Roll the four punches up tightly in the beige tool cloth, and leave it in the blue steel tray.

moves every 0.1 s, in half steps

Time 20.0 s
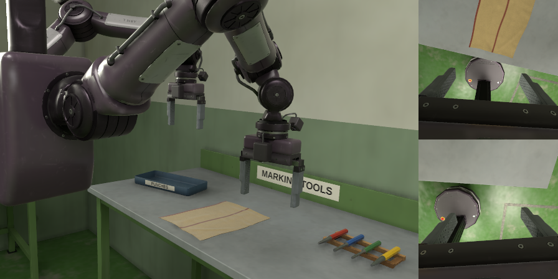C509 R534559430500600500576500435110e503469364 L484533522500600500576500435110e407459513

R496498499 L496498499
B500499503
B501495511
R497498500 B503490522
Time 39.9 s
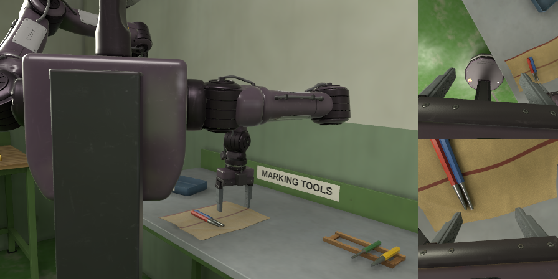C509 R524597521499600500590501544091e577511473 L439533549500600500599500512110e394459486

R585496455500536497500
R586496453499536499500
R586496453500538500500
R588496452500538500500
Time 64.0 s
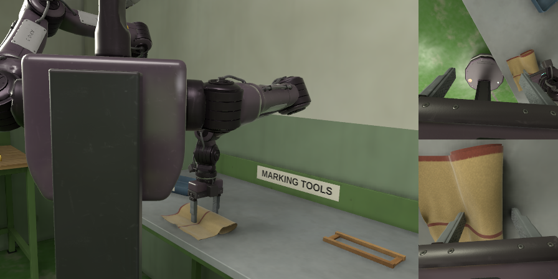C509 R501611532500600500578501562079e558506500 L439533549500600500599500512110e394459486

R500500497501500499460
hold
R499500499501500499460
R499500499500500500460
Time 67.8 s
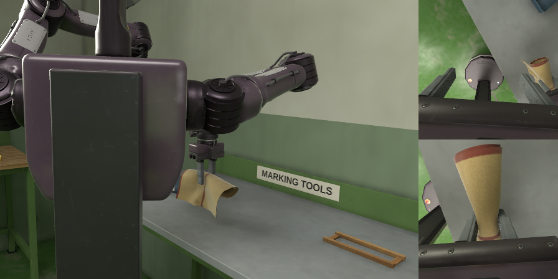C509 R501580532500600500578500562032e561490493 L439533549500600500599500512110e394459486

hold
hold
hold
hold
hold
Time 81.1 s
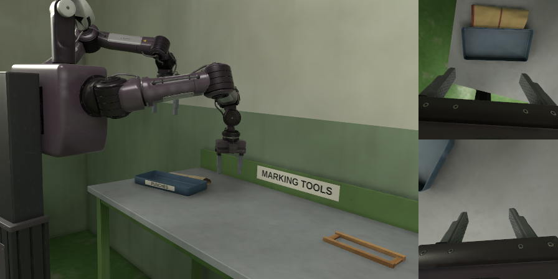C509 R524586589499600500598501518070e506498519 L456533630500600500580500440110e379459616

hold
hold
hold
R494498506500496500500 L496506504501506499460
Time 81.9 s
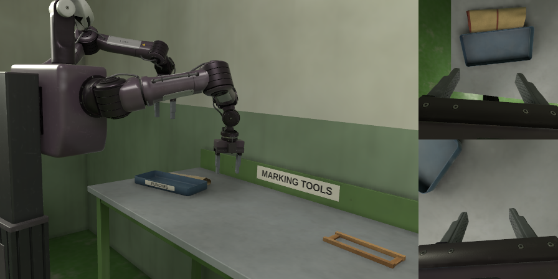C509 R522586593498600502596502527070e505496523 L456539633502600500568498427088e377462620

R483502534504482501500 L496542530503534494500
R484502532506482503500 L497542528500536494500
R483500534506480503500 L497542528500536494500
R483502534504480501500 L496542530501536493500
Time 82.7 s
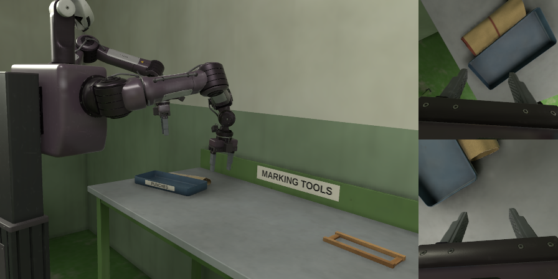C509 R516588609492599507584503554070e502497534 L455559647511599498518496402070e374470630

R484502532504482501500 L496542530501534496500e506540525
R484502535504480501500 L497542528503534494500e504540524
R483502534506480503500 L497542528501536493500e503546525
R482500532506482503500 L494542528500536494500e504544521
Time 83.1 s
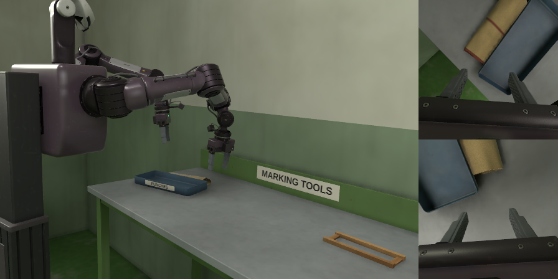C509 R513589617489599509575502566070e499498541 L456569654514599495490496401070e374478636

R483502531504482501500 L494542528500536494500e508542517
R484502532504482501500 L497542528501536493500e510544516
R483502534506482503500 L497542528503536494500e511542511
R482502532506482503500 L496542527503534494500e514542509
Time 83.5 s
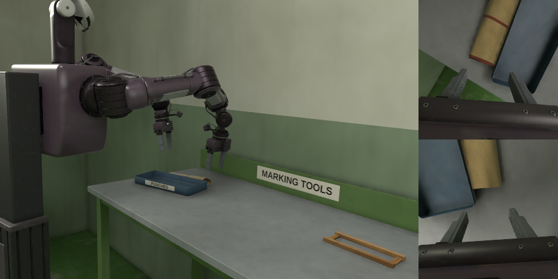C509 R510589625485598511565501576070e496499548 L455579661516598491463498407070e375487639

R483504531504482501500 L497544525501532496500e520546506
R482518530503486500500 L503556520501526496500e528556503
R479530530503492500500 L510566510501518496500
R482532521501496501500 L513560501500510497500
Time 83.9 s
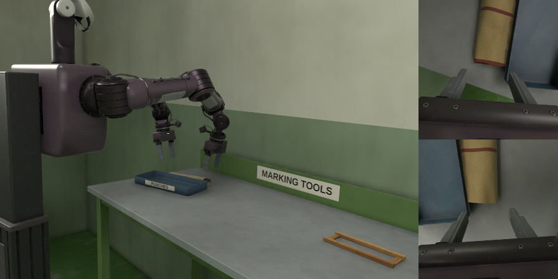C509 R506593631483598511557500582070e491502555 L456590665517598488446499416070e379497640

R487526513 L510542499
R492514503 L504520496
hold
R496498496
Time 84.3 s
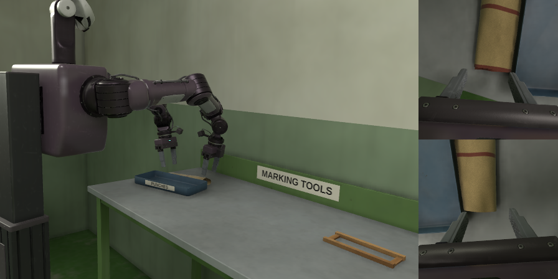C509 R504597634483598511556500583070e489505557 L458598665517598488444500417070e381501640

hold
hold
hold
hold
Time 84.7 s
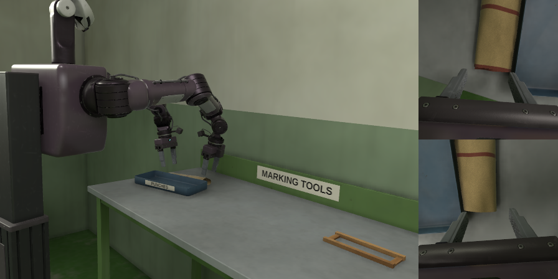C509 R504598634483598512556500583070e489505557 L458597665517598488444500417070e381501640

R497498494 L496498496
hold
R497498494
L496498499
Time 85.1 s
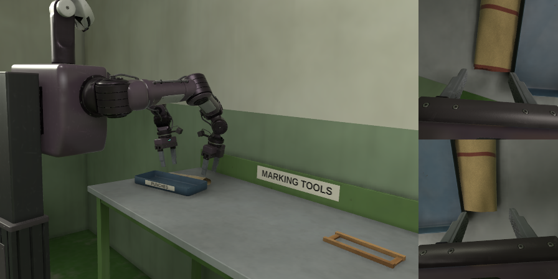C509 R504598634483598512556500583070e489505557 L458597665517598488444500417070e381501640

hold
R497500497499500499500 L497502497501500501500
R493502499 L501504496500500503500
R492506500497500497500 L503506494501500504500
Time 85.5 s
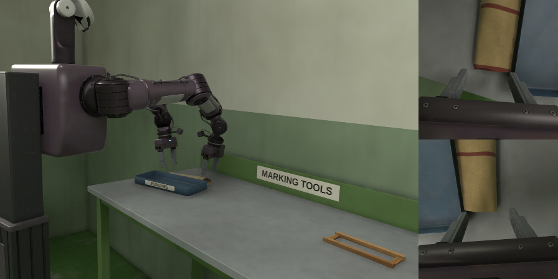C509 R504598634483598511556500583070e489505558 L458598665516598488444499417070e382502639

R492506500494498497500 L503506494501500504500
R493506499 L503508494501500504500e528524483
R492504500497500497500 L501508496501500504500e528528480
R493504499497500497500 L503508494501500504500
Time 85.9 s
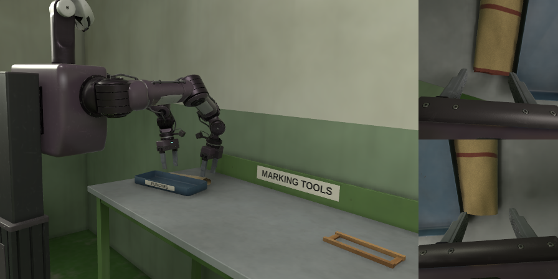C509 R503600635485599508556502583070e486506561 L460600665513599489444498417070e386505637

R492504500497500497500 L503506494500500503500
R493506499497500497500 L500508494500500503500
R493508499 L499510496500500503500
R494508497499500499500 L499508496
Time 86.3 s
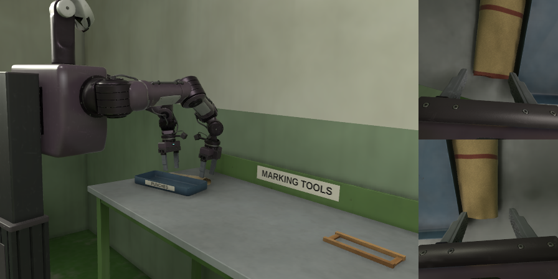C509 R502601636486599506555503583070e484508563 L461602664510599489444497417070e390507635

R494510497 L500508494501500501500
R494510497 L499510496
R496510496 L496508496
R496508496 L496508496
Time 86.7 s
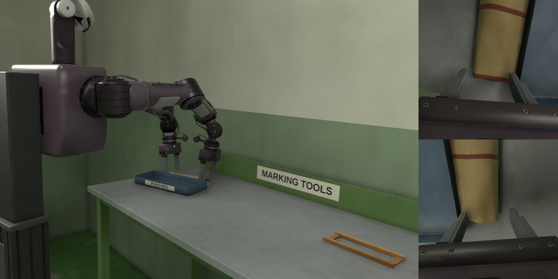C509 R502604636487599505556503583070e483509564 L461604664510599490444497417070e391508634

R496508496 L497508497
R496510496 L497508497
R496510496 L497508494
R496510496 L496508496
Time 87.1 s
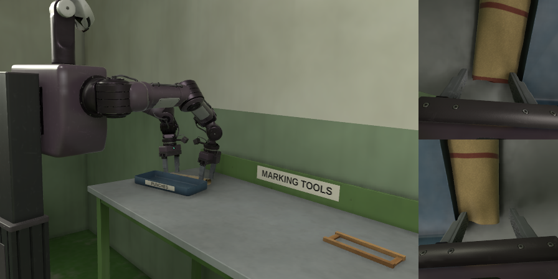C509 R502606636487599505555503583070e482511565 L462606664510599490444497417070e392510633

R496510496 L497508497
R496508496 L497508497
R496508496 L496508496
R496510496 L496508496
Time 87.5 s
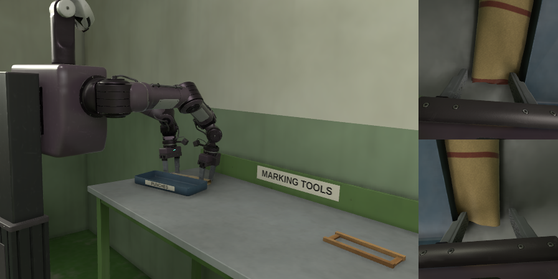C509 R501609636487599505555503583070e482513565 L462609663510599490444497417070e392512633

R496508496 L497508497
R496506496 L496506496
hold
hold
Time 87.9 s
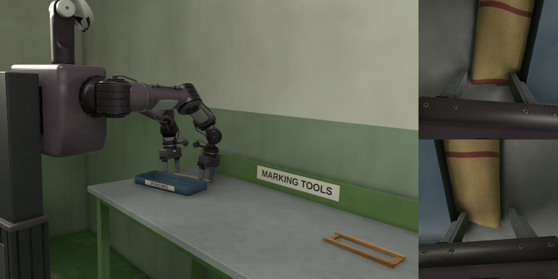C509 R501610636486599505556503583070e481514566 L462610663510599490444497417070e393513632

hold
R497502494499500499475 L496502499500500500475
hold
R497502497
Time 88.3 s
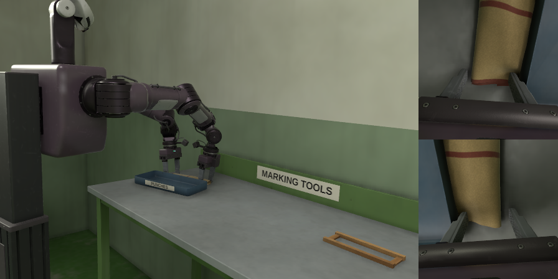C509 R501610636487599504556504583070e480514566 L462610663510599489444496417070e393513632

hold
hold
hold
L496504499
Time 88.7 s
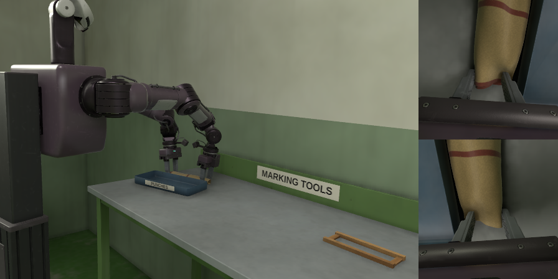C509 R501610636487599504556504583045e480514567 L462610663510599489444496417045e393513632

hold
R499502496501500499490 L496502499500500500490
R497502494501500499490 L494504497500500500490
R497502492501500499490 L493504496503500500490
